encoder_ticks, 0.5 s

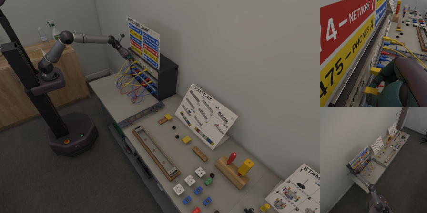R joints 26 46 28 63 106 -54 -55, 753 -236 1032, 55 -6 -83, 1 -100 8, 0, tips 14 38 124, 15 60 126, 7 45 63, -10 43 56, -22 41 51. Torso joints 623. Base. Camera 162 -1588 1842, 40 59 -70, 84 -55 2
2344,2577,2370,2769,3252,1437,1417,0,14,38,124,15,60,126,7,45,63,-10,43,56,-22,41,51,623,0,0,2048

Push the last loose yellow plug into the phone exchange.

2333,2595,2373,2740,3252,1434,1408,0,18,67,110,22,28,110,7,45,63,-10,43,57,-21,41,51,623,0,0,2048
